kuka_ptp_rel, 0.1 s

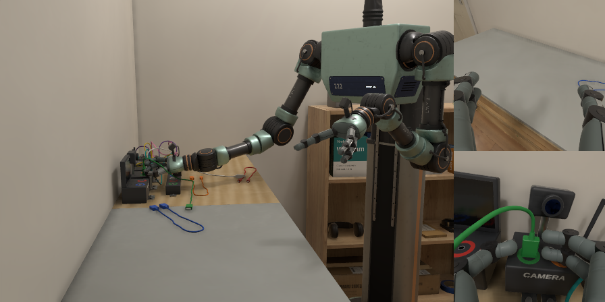R joints 13 18 65 100 23 1, 671 -509 878, 85 -51 -12, -48 -86 18, 28, tips 0 -23 129, 12 23 131, -12 22 131. L joints -9 -1 137 0 -62 90, 532 236 1035, 91 0 -41, 0 -100 0, 126, tips 0 75 145, 12 -74 147, -12 -74 147. Torso joints 736. Base. Camera 1351 1014 1228, -56 -81 -17, -82 57 -1

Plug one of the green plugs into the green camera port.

R: PTP_REL {A1 -2.20, A2 0.02, A3 3.76, A4 3.44, A5 1.08, A6 -3.50}
R: GRIP(27.7)
